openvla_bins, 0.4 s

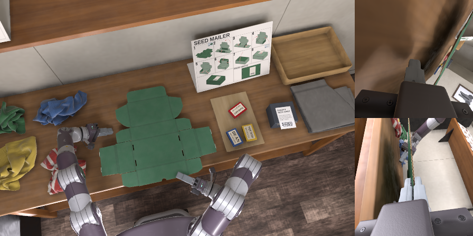R 9 263 1302, -91 -40 8, 2 -24 -97, 7. L -341 67 1440, 77 -6 64, 46 -64 -61, 0. Base. Camera 1390, 0 -37 -93

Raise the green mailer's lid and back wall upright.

128 132 137 129 127 128 0 174 109 133 143 162 116 0 128 128 128
